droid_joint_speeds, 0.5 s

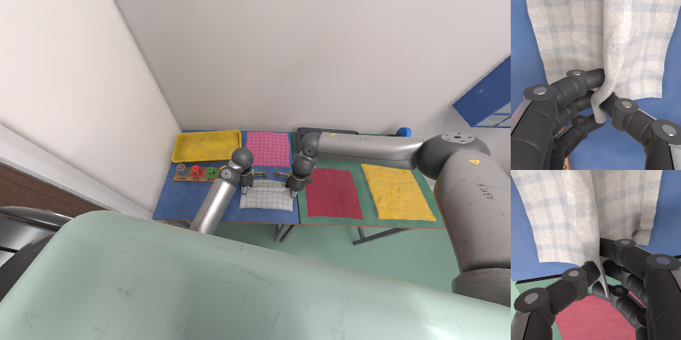R joints 78 19 -111 91 -64 -12 156, 476 -77 63, 1 1 -100, 100 8 1, 0, tips 0 -5 142, 23 7 145, 0 13 147, -23 2 144. L joints 0 -3 -11 105 -12 -104 29, 451 133 62, 2 0 -100, -99 -11 -2, 0, tips 0 12 143, 23 1 145, 0 -6 146, -23 5 145. Torso joints 866. Base. Camera 122 14 778, 51 11 -85, 22 -98 0

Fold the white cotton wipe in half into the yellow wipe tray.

[0.20, 0.04, 0.12, -0.03, -0.13, 0.04, 0.14, 1.00, 0.000, 0.000, 0.000, 0.000, -0.002, -0.002, 0.000, -0.002, 0.000, 0.000, 0.000, 0.000, 0.42, -0.10, 0.09, -0.20, -0.05, -0.08, -0.27, 1.00, 0.000, -0.002, -0.001, 0.000, 0.000, 0.000, 0.000, 0.000, 0.000, 0.000, 0.000, 0.000, -0.001, 0.000, 0.000, 0.000]
